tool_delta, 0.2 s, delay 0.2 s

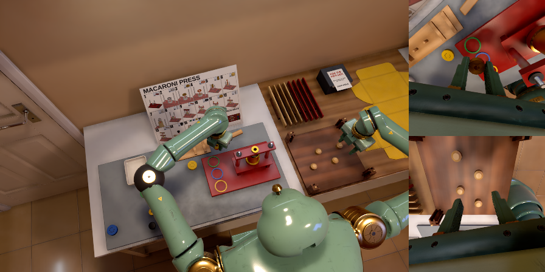R 500 1058 455, 0 100 0, 47 0 -88, 50. L -7 1049 464, 0 100 -1, 85 0 -52, 26. Base. Camera 1240, -5 90 43, 100 5 0

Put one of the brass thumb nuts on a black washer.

R500500500500500500500 L554576465500501500489 B500500500
